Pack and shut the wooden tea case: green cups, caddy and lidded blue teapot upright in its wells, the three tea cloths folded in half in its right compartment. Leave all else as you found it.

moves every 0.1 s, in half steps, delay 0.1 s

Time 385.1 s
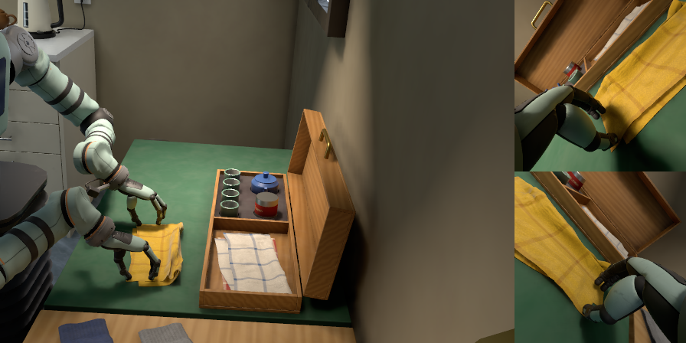C523 R450673500517598502598482509034t513519604i518566606m503566606e383641432 L444673557517599501402517491035t512482605i518434605m503434605e396638627

R488502498t500488501 Lt500514500
Rt499486501 L492502499t500514500
hold
Rt499485501 Lt501513500
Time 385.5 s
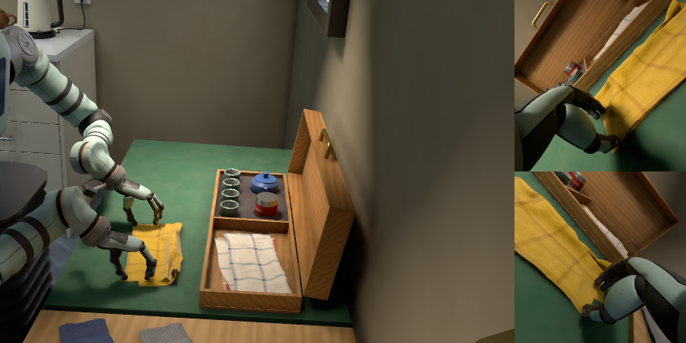C523 R449673500518598502598482509035t513518604i518566606m503566606e382641431 L443673556517599501402517491038t512485604i518434605m503434605e395639627

Rt499485500 Lt501513500
R492504499t499484500 L494502499t501513500
R488502500t499484500 L490502500t501513500
R484502499t499484500 L484500499
R481502497t499485500 L481500497
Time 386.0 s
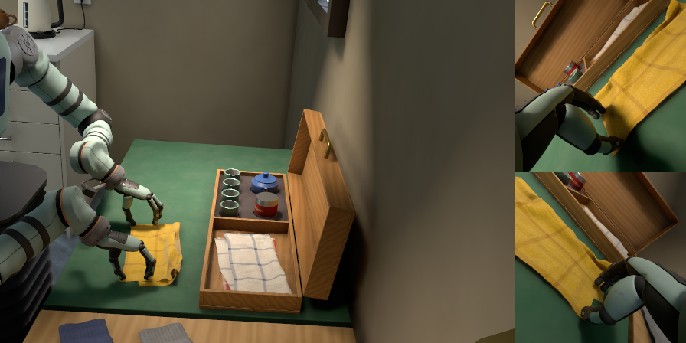C523 R448673500517598502598483509040t513513604i518566606m503566606e381641431 L442673556517599501402517491041t513488604i518434605m503434605e394639627

R479504497 L479502497
R479504497 L479502497
R477504498 L477502498t500508500
R475504498 L477502498t500507500
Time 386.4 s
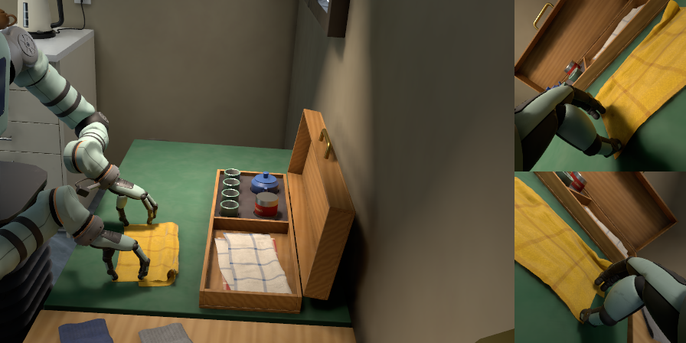C523 R444673499517598502598483509042t512512605i518566606m503566606e378642430 L438673556517599501402517491043t513490604i518434605m503434605e392641626

R475504496 L477504498
R477504496t500489500 L477504498t500506501
R477506498 L475502498
R475506498 L475502496
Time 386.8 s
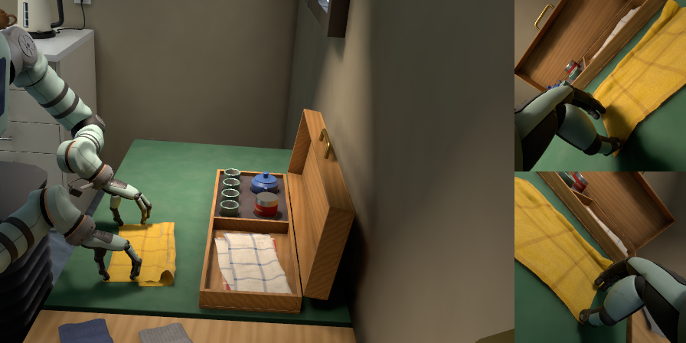C523 R440673499517598502598483508041t513512605i518566606m503566606e375642429 L435673556517599501402517491040t513487605i518434605m503434605e389643626

R475504498 L477504496t499509500
R475504498t500487499 L477504498
R477504498 L477504498
R477504498 L477502498t500512500
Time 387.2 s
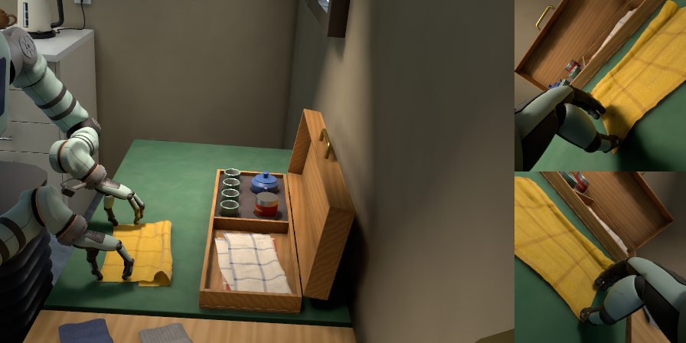C523 R436673498517598502598483509040t513513604i518566606m503566606e372643429 L431673555517599501402517491038t513484605i518434605m503434605e386645625

R480504499 L479502497t500513500
R484502499 L484504499
R488502498 L488504500t500512500
Lt500513500
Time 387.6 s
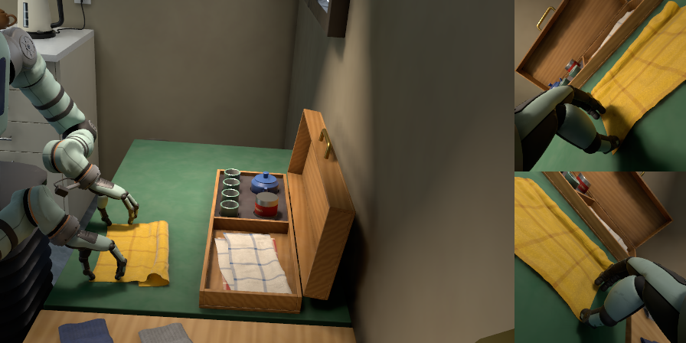C523 R433673498517598502598483509042t513511604i518566606m503566606e370643428 L428673555517599501402517491038t513485604i518434605m503434605e384646625

Rt499491500 L494502499
Lt500514500
Rt499492501
hold
Rt500500501i500498500m500498500 Lt500503500i500501500
R496502501t500503500 L496500499t500495500i500504500m500502500
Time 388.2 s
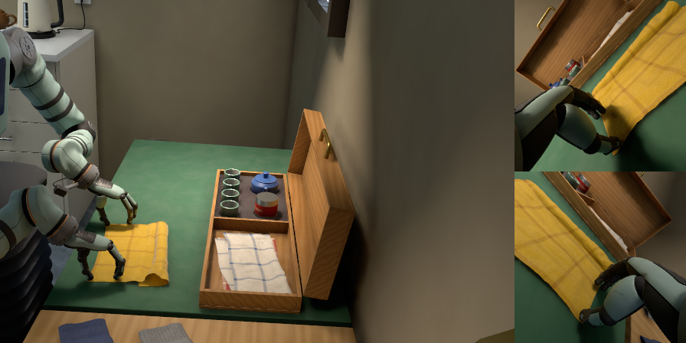C523 R433673498517598502598483509041t513512605i518565606m503565606e370643428 L427673555517599501402517491040t513487605i518434605m503434605e384646625

R496498501500500502500i500497499m500498499 L496498499t500501500i500501500m500501500
R498492500499500504500t500501500i500499500m500499500 L498492498500500502500t501495500i500504500m500503500
R501488504499500504500t500501500 L499488496501500506500t501500500i500499500m500501500
R499490508499500508500 L501490494499500508500m500501500
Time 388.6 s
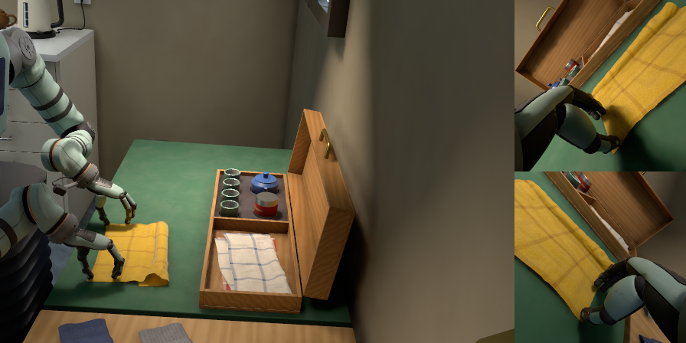C523 R433672498514599501599486509037t512514605i518563605m503564605e371644429 L427672554515599502401515491034t513484605i518438605m503436605e384647623

R498494511500500510500 L501492492498500511500t500501500i500499500
R500496512498500511500 L500496490498498512500
R498498514498500512500 L500498488500498512500
R498500514500500512500 L500500488500498510500
